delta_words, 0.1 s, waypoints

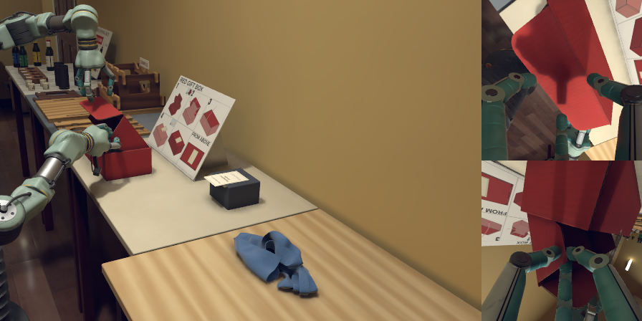R -382 496 1427, 27 22 94, -91 -27 32, 5, tips 0 -10 146, 7 7 147, -5 10 146. L -467 385 1550, 7 100 4, 85 -8 52, 79, tips 0 47 147, 41 -24 146, -41 -24 147. Base. Camera 635, 2 36 93, 100 -5 0

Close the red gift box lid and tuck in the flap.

R left 1 down 4 away 3 tipnear 1 ccw 1 tipleft 1 close 2t502516491i482489487m505479492 L right 5 down 34 away 5 tipaway 0 open 1t500500500i500500501m500500500 B500500500
